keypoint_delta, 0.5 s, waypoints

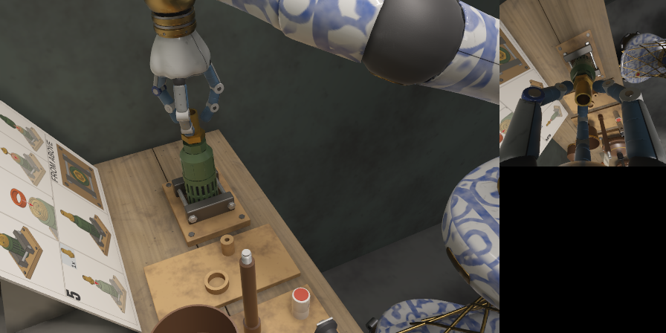R -115 379 597, 0 100 1, 87 0 -49, 35, tips 0 -25 147, 22 13 147, -22 13 147. Base. Camera 580, -3 63 78, 100 5 0

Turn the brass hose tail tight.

R501497501494499443502499555t500499500i500500500m500501500 B500500500
